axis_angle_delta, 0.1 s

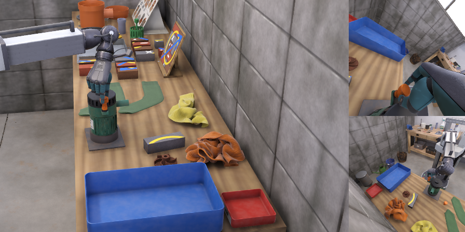R 679 237 214, 0 0 -100, -19 -98 0, 8, tips 15 27 122, 16 67 123, 7 32 70, -8 29 64, -17 31 57. Base. Camera 982 -1387 990, -2 89 -46, 100 3 1

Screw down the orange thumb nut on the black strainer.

position: -0.1 0.0 0.0; rotation: 0.30 0.28 0.91 1.1; gripper: 0.9; thumb: 0.0 0.0 0.0; index: 0.0 0.1 0.0; middle: 0.0 0.0 0.0; ring: -0.1 0.0 0.0; little: 0.0 0.0 0.1
base: 0.0 0.0 0.0
